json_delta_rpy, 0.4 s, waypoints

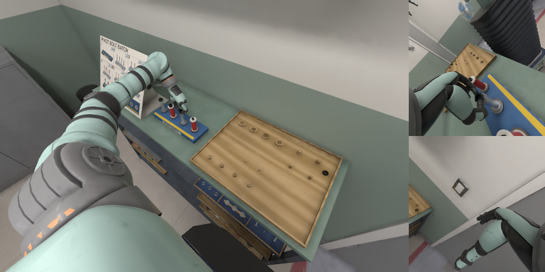R 405 -351 507, 0 0 -100, 100 0 0, 81, tips 13 -10 103, 18 89 104, 3 90 105. L 428 497 94, 0 0 -100, 4 100 0, 8, tips 15 -24 91, 15 -52 92, 6 -38 54. Base. Head 40 47. Camera 98 52 582, 45 44 -77, 64 -76 -6

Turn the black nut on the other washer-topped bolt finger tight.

{"right": {"position": {"x": 0.0, "y": 0.3, "z": 0.1}}, "left": {"position": {"x": 0.1, "y": 0.1, "z": -0.5}, "grip": 0.17, "thumb": {"thumb_x": -0.1, "thumb_y": 3.4, "thumb_z": -0.1}, "index": {"index_x": 0.0, "index_y": -4.2, "index_z": 0.0}, "middle": {"middle_x": 0.0, "middle_y": 0.0, "middle_z": 0.6}}, "base": {"forward": 0.1, "left": -0.2, "turn_left": 0.0}}
